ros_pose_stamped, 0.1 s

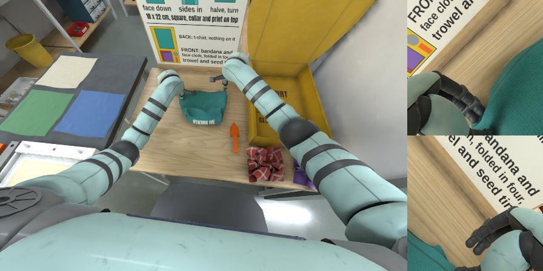R 655 -25 835, 2 0 -100, 100 8 2, 26, tips 13 20 105, 18 58 106, 4 59 105. L 603 178 796, 2 0 -100, -98 -17 -2, 17, tips 13 -23 104, 18 -53 105, 4 -54 106. Base. Head 7 55. Camera 136 9 1330, 44 7 -90, 11 -99 -2
right_pose: {position: {x: 0.6546, y: -0.0251, z: 0.8351}, orientation: {x: 0.678, y: 0.735, z: 0.006, w: 0.007}}
right_gripper: {position: 0.0259}
right_thumb: {thumb_x: 0.0126, thumb_y: 0.0200, thumb_z: 0.1047}
right_index: {index_x: 0.0176, index_y: 0.0585, index_z: 0.1057}
right_middle: {middle_x: 0.0037, middle_y: 0.0586, middle_z: 0.1049}
left_pose: {position: {x: 0.6031, y: 0.1778, z: 0.7958}, orientation: {x: -0.766, y: 0.642, z: -0.006, w: 0.006}}
left_gripper: {position: 0.0175}
left_thumb: {thumb_x: 0.0128, thumb_y: -0.0230, thumb_z: 0.1044}
left_index: {index_x: 0.0175, index_y: -0.0525, index_z: 0.1053}
left_middle: {middle_x: 0.0036, middle_y: -0.0536, middle_z: 0.1055}
base: {forward: 0.0000, left: 0.0000, turn_left: 0.000}
head: {pan: 0.116, tilt: 0.968}

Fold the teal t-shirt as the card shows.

right_pose: {position: {x: 0.6551, y: -0.0249, z: 0.8348}, orientation: {x: 0.678, y: 0.735, z: 0.006, w: 0.007}}
right_gripper: {position: 0.0255}
right_thumb: {thumb_x: 0.0128, thumb_y: 0.0204, thumb_z: 0.1047}
right_index: {index_x: 0.0175, index_y: 0.0587, index_z: 0.1057}
right_middle: {middle_x: 0.0037, middle_y: 0.0591, middle_z: 0.1052}
left_pose: {position: {x: 0.6013, y: 0.1772, z: 0.7940}, orientation: {x: -0.766, y: 0.643, z: -0.006, w: 0.006}}
left_gripper: {position: 0.0093}
left_thumb: {thumb_x: 0.0128, thumb_y: -0.0269, thumb_z: 0.1044}
left_index: {index_x: 0.0176, index_y: -0.0471, index_z: 0.1054}
left_middle: {middle_x: 0.0036, middle_y: -0.0481, middle_z: 0.1055}
base: {forward: -0.0001, left: -0.0001, turn_left: 0.000}
